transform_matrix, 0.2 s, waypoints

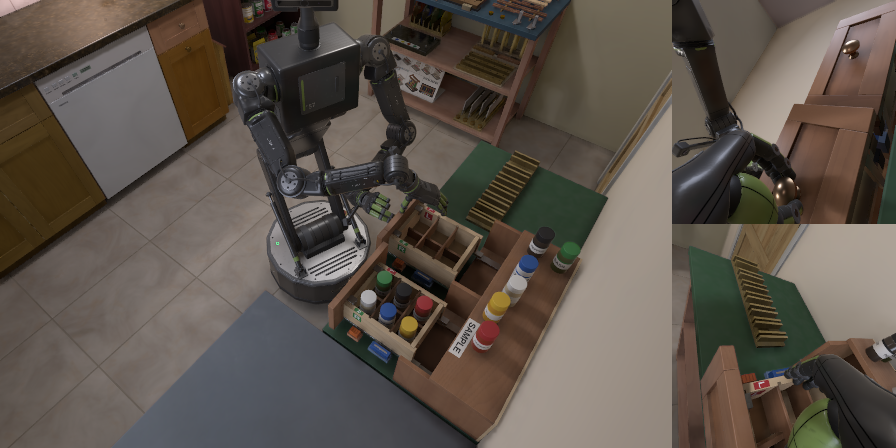R 533 99 161, 0 -1 -100, 39 92 -1, 96, tips 15 -12 122, 21 106 124, 4 106 125, -13 107 122, -28 104 102. L 480 41 85, 90 43 0, -26 55 -79, 21, tips 17 -28 124, 24 -62 125, 6 -65 124, -10 -40 63, -21 -39 57. Base. Camera 1153 -557 1213, -53 30 -79, 50 86 -1
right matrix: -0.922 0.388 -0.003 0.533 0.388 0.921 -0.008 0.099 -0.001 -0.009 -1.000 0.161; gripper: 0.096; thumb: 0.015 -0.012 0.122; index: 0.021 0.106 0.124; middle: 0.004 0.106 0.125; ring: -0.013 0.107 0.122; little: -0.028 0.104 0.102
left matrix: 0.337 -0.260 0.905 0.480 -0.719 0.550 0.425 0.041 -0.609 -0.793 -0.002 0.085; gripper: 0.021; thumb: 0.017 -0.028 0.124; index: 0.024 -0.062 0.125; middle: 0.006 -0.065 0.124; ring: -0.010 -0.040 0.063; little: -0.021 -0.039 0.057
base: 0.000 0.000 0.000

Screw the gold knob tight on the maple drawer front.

right matrix: -0.922 0.388 0.000 0.533 0.388 0.922 0.002 0.100 0.000 0.002 -1.000 0.157; gripper: 0.088; thumb: 0.014 -0.008 0.123
left matrix: 0.183 -0.374 0.909 0.479 -0.386 0.823 0.416 0.042 -0.904 -0.427 0.006 0.087; gripper: 0.006; thumb: 0.017 -0.048 0.118; index: 0.022 -0.053 0.122; middle: 0.005 -0.057 0.121; ring: -0.010 -0.040 0.061; little: -0.020 -0.039 0.054
